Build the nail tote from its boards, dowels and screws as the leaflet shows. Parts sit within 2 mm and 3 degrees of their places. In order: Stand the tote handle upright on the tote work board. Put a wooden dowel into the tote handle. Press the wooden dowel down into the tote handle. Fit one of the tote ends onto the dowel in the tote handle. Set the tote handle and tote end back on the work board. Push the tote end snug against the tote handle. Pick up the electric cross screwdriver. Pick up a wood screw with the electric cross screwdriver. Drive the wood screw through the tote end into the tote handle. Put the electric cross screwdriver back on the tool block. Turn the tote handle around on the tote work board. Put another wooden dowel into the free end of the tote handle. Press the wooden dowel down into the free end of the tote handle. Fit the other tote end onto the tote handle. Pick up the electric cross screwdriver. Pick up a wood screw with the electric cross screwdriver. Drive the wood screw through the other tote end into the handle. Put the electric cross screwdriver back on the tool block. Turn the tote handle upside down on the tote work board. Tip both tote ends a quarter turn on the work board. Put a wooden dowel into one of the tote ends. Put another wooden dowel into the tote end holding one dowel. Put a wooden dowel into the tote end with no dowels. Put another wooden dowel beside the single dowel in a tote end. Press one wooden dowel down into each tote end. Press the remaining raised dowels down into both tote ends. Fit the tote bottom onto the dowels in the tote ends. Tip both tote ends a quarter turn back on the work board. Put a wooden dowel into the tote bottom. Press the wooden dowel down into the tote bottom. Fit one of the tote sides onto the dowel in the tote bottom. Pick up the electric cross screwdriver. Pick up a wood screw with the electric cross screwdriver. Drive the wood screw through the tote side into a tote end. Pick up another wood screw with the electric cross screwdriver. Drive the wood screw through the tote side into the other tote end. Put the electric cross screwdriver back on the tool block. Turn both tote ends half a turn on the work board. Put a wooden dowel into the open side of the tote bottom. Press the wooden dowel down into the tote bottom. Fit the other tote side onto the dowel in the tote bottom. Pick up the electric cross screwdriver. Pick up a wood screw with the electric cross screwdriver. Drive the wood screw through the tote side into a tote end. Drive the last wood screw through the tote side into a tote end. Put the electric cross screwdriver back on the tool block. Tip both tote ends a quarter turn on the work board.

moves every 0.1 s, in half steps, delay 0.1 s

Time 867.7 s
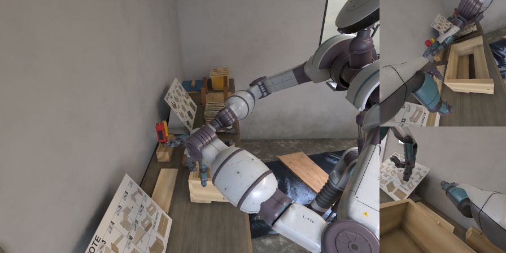C529 R489674495460588474413455482035t573628592i538678619m506689626e600642610 L495659440500600500540500408066t521497654i525384656m507437627e578635338

Lt500508498m501466505
Lm501486499
hold
hold
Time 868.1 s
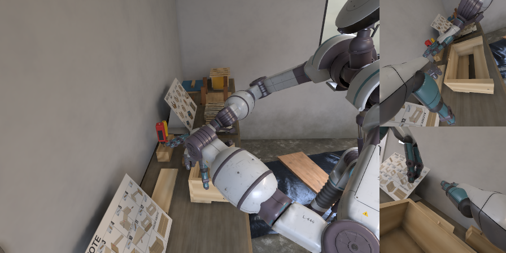C529 R489674495460588474413455482035t573628592i538678619m506689626e600642610 L495659440500600500540500408119t521514652i529370653m506374654e578635338

R506492512503496497500 L487504510500492500500t500497501i500503501m500501500
R514480527507492495500 L471506523500484500500
R524460553509484492500 L448510545500470500500
R536448570512478489500 L427514562500458500500
